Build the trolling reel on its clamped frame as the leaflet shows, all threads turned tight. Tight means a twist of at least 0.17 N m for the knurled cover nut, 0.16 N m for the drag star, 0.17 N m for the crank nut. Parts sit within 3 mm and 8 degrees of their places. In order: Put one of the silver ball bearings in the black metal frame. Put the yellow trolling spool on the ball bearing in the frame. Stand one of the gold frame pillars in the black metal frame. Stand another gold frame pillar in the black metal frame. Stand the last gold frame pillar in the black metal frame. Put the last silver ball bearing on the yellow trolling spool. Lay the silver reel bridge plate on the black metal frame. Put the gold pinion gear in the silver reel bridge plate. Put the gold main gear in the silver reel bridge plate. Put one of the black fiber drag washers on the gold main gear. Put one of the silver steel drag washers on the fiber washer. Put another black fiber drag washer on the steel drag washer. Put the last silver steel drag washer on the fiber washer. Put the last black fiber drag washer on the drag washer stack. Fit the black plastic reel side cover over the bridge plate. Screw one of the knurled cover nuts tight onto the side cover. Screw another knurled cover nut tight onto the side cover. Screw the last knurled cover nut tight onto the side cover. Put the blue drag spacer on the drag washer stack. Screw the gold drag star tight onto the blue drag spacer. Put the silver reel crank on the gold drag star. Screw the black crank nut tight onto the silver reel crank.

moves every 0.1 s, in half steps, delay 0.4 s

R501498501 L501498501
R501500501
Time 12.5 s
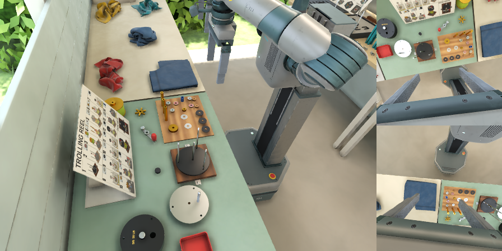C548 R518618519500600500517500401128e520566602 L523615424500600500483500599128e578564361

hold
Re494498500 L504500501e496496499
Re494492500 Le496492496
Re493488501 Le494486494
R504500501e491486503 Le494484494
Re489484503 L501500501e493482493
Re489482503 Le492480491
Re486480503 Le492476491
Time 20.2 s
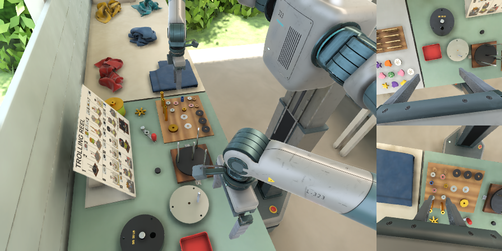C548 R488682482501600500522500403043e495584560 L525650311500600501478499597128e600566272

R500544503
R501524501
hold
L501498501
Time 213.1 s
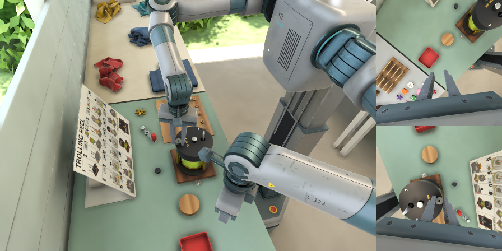C548 R492673387500600501407500536024e477583468 L525650311500600500544500590031e600568272

R500498503499652501500
R500498503499652501500
R500498503499650501500
R500498503500592500500
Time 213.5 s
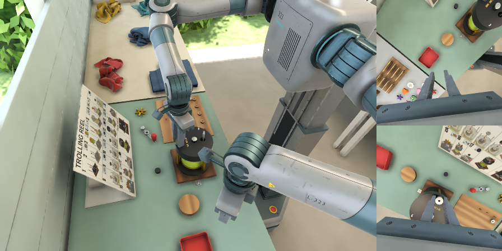C548 R492673387500600500466500594024e477585469 L525650310500600500544500590031e600568272

R500498503500500500500
R500498503500418500510e502488490
R500498503500372500509
R501498501500354500500
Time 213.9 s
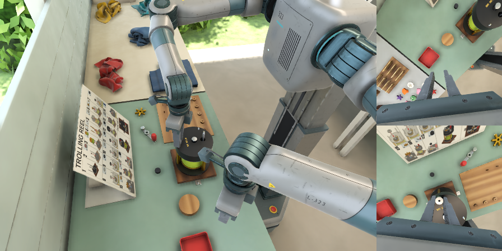C548 R492673387500600500547500588024e477587469 L525650310500600500544500590031e600568272

R503498503500350500500
R503498503500348500500
R503498503500348500500
R503498503500348500500
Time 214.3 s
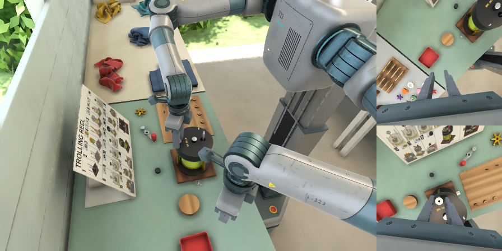C548 R491673387500600500510500599033e477585469 L525650310500600500544500590031e599568272

R503498503500350500500
R503498503500350500500
R503498503500348500500
R503498503500348500500e502488490
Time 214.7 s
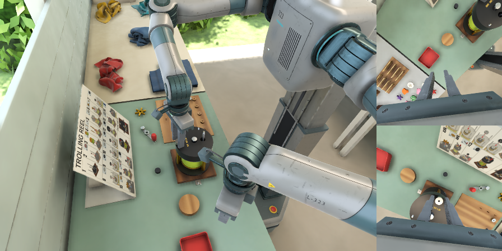C548 R491673387500600500432499573033e477584468 L525650310500600500544500590031e599568272

R500498503500348500500
R500498503500350500500
R501498501500350500500
R503498503501348499500
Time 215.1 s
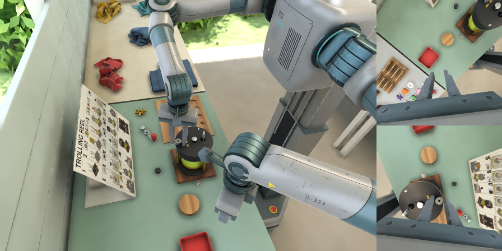C548 R492673387500600500400500497033e477582468 L525650310500600500544500590031e599568272

R503498503501348499500
R503498503500348500500
R503498503500348500500
R501498504500348500500
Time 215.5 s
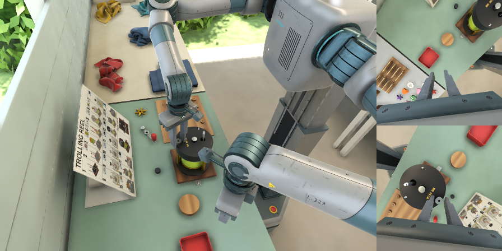C548 R492673387500600500445500416033e477580468 L525650310500600500544500590031e599568272

R500498503500350500500e502492493
R501498501500350500500
R501498501500350500500
R501496501500348500500
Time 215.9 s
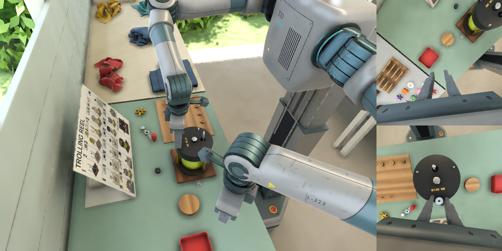C548 R492673387500600500517500401033e477580468 L525650310500600500544500590031e599568272

R501498501500370500500
R503498503500414500500
R503498503
hold
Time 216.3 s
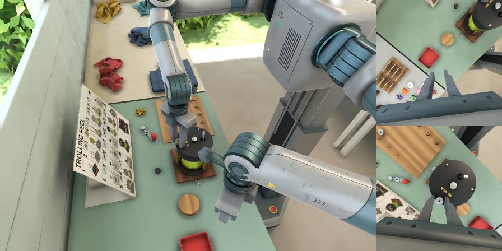C548 R492673387500600500585500448033e477579467 L525650310500600500544500590031e599568272

hold
hold
R500498503499548501485
R501498504499594501500
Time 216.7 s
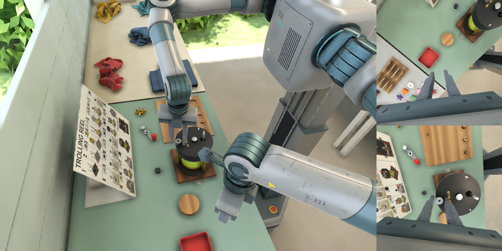C548 R492673387500600500600500493033e477579467 L525650310500600500544500590031e599568272

R501498504499632501500e500502500
R501498504500646500500
R500498503500650500495
R501498501500650500500
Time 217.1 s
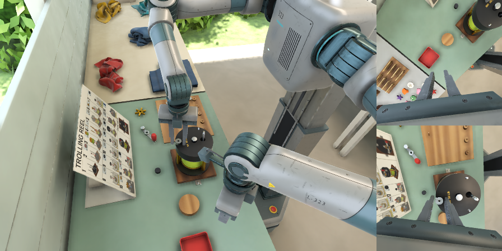C548 R492673387500600500598500481023e477579467 L525650310500600500544500590031e599568272

R500498503500650500500
R500498503500652500500
R500498503499652501500
R501498504499652501500e500506500
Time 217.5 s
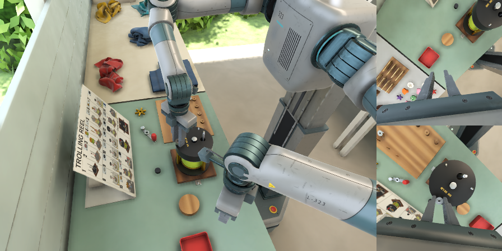C548 R492673387500600500555500416023e477579467 L525650310500600500544500590031e599568272

R501498504499652501500
R501498504499652501500
R501498504499652501500
R501498504499652501500e501508496
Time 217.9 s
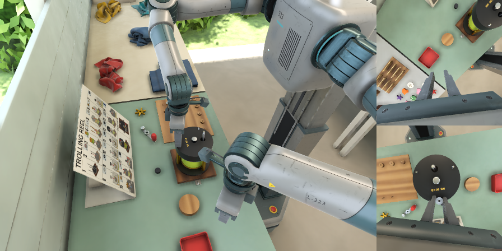C548 R492673387500600500473500404023e477581468 L525650310500600500544500590031e599568272

R501498504499652501500
R501498504499650501500
R501498504499650501500
R501498504500652500500
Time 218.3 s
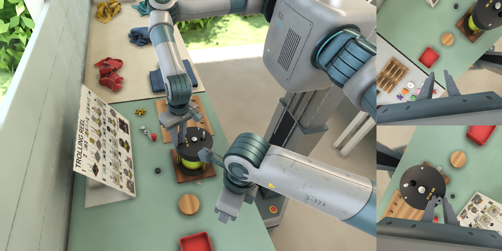C548 R492673387500600500410500457023e477582468 L525650310500600500544500590031e600568272

R501498504500652500500e501510499
R501498504500652500500
R501498504499652501500
R503498503499652501500
